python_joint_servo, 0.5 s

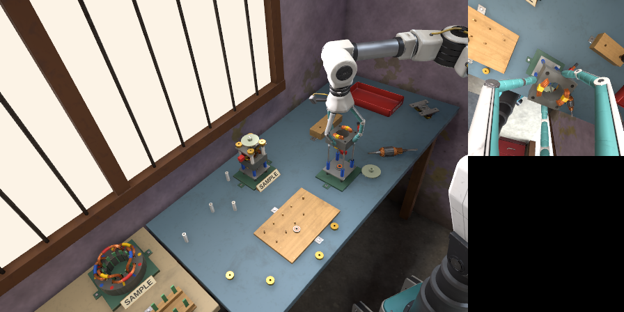R joints 103 8 -88 83 -85 98 -37, 494 104 195, 3 -8 -100, 38 -92 9, 69, tips 0 -29 197, 42 19 199, -43 20 199. Torso joints 311. Base. Camera -256 657 1004, 72 -16 -68, -35 -92 -15
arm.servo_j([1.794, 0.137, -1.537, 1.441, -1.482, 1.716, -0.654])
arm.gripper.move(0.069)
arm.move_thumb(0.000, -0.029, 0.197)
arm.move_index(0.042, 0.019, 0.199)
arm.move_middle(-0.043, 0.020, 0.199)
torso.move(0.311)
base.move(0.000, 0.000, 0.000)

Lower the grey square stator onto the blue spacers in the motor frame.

arm.servo_j([1.811, 0.112, -1.546, 1.430, -1.485, 1.740, -0.643])
arm.gripper.move(0.054)
arm.move_thumb(0.000, -0.022, 0.196)
arm.move_index(-0.024, 0.006, 0.176)
arm.move_middle(0.023, 0.005, 0.177)
